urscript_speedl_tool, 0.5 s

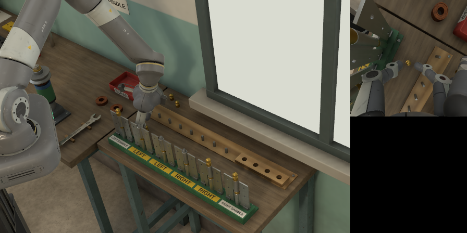R -291 1312 1505, -24 96 15, 33 -6 94, 28, tips 0 -27 176, 30 124 157, 0 25 178, -30 122 159. Camera 1365, -9 65 75, 99 14 0

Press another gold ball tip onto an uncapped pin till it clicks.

speedl(in_tool([-0.013, -0.003, 0.043, -0.01, 0.01, -0.01]), a=5)
rq_move(224)
set_thumb([0.000, 0.010, 0.000])
set_index([0.000, 0.000, 0.000])
set_middle([0.000, -0.007, 0.000])
set_ring([0.000, -0.002, 0.002])
